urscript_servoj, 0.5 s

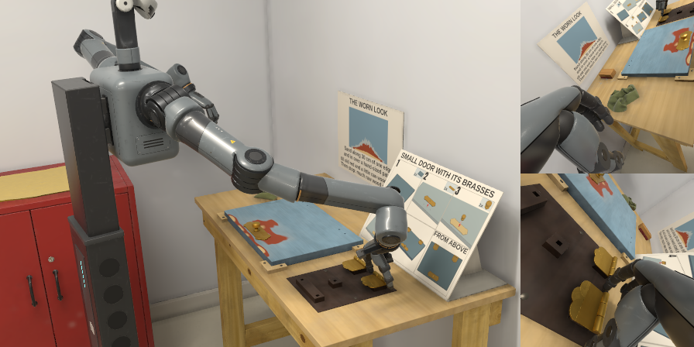R joints 19 61 -13 45 108 -77 -119, 474 -591 31, 24 -5 -97, 26 97 1, 50, tips 17 1 123, 28 91 125, 6 44 75, -13 40 67. L joints 56 118 -89 109 -28 43 102, 429 392 246, -6 -5 -100, -69 73 0, 41, tips 17 -18 123, 26 -75 125, 6 -75 125, -15 -75 121. Torso joints 774. Camera -452 -1630 803, 46 83 -33, 86 -50 -5
servoj([0.3301, 1.0703, -0.2287, 0.7796, 1.8768, -1.3469, -2.0691]) # right
rq_move(123) # right
set_thumb([0.017, 0.001, 0.123]) # right
set_index([0.028, 0.091, 0.125]) # right
set_middle([0.006, 0.044, 0.075]) # right
set_ring([-0.013, 0.040, 0.067]) # right
servoj([0.9722, 2.0540, -1.5478, 1.8945, -0.4888, 0.7419, 1.7767]) # left
rq_move(147) # left
set_thumb([0.017, -0.018, 0.123]) # left
set_index([0.026, -0.075, 0.125]) # left
set_middle([0.006, -0.075, 0.125]) # left
set_ring([-0.015, -0.075, 0.121]) # left
set_torso([0.774])

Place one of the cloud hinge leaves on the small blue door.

servoj([0.3275, 1.0724, -0.2275, 0.7843, 1.8779, -1.3467, -2.0664]) # right
rq_move(166) # right
set_thumb([0.017, 0.014, 0.123]) # right
set_index([0.027, 0.081, 0.125]) # right
rq_move(148) # left
